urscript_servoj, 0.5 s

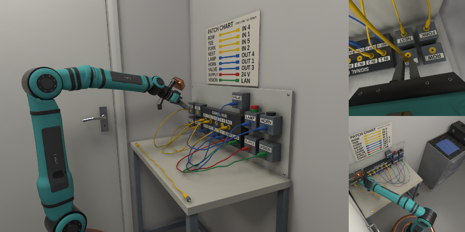R joints -16 -7 106 -32 33 40, 747 130 208, 80 -7 -59, 9 100 0, 13. Camera 63 -1054 406, 45 88 -18, 89 -46 -3
servoj([-0.2804, -0.1136, 1.8447, -0.5568, 0.5792, 0.7017])
rq_move(226)

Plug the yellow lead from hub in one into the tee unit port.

servoj([-0.2535, -0.0494, 1.8231, -0.5485, 0.5350, 0.6924])
rq_move(255)
